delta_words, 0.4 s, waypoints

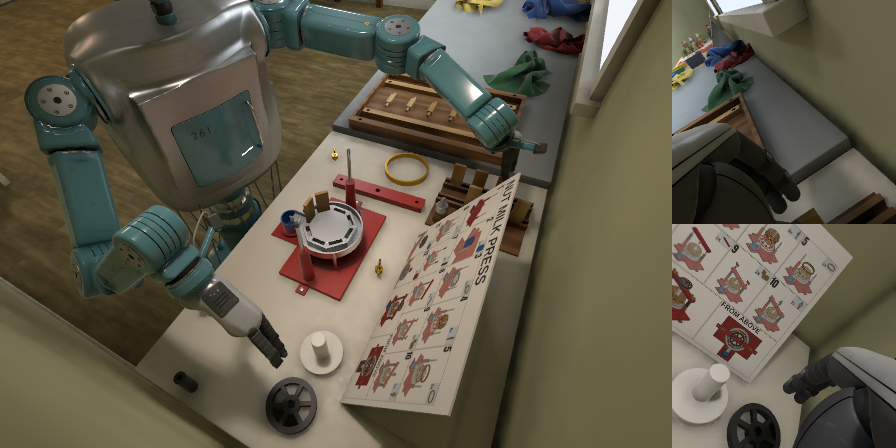R -168 548 220, 0 100 0, 79 0 -61, 96, tips 15 -12 123, 21 105 125, 4 106 125. L 369 596 619, 21 97 -12, -47 0 -88, 19, tips 15 -30 125, 21 -64 126, 4 -64 125. Base. Camera 1482, -5 78 63, 100 6 0

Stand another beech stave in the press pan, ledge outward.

R right 0 close 1t500500500i500501499m500500500 L down 23 tipaway 0 open 1t500501500i500500500m500500500 B500500500
